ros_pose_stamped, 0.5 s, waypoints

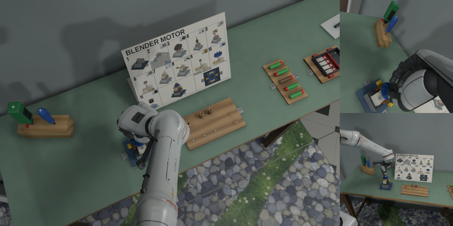R 645 -44 958, 1 -3 -100, 73 68 -1, 19, tips 21 46 176, 34 86 177, 8 88 177, -14 61 80, -31 59 72. Base. Camera 302 -98 1928, 39 -7 -92, -17 -99 0
pose: {position: {x: 0.6454, y: -0.0443, z: 0.9581}, orientation: {x: 0.398, y: 0.917, z: -0.010, w: 0.012}}
gripper: {position: 0.0194}
thumb: {thumb_x: 0.0211, thumb_y: 0.0461, thumb_z: 0.1759}
index: {index_x: 0.0338, index_y: 0.0859, index_z: 0.1772}
middle: {middle_x: 0.0083, middle_y: 0.0875, middle_z: 0.1773}
ring: {ring_x: -0.0140, ring_y: 0.0607, ring_z: 0.0796}
little: {little_x: -0.0314, little_y: 0.0595, little_z: 0.0719}
base: {forward: 0.0000, left: 0.0000, turn_left: 0.000}

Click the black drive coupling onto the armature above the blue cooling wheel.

pose: {position: {x: 0.6449, y: -0.0439, z: 0.9476}, orientation: {x: 0.398, y: 0.917, z: -0.010, w: 0.011}}
gripper: {position: 0.0044}
thumb: {thumb_x: 0.0262, thumb_y: 0.0868, thumb_z: 0.1588}
index: {index_x: 0.0298, index_y: 0.0659, index_z: 0.1702}
middle: {middle_x: 0.0079, middle_y: 0.0680, middle_z: 0.1683}
ring: {ring_x: -0.0144, ring_y: 0.0604, ring_z: 0.0793}
little: {little_x: -0.0304, little_y: 0.0595, little_z: 0.0728}
base: {forward: 0.0000, left: 0.0001, turn_left: 0.001}
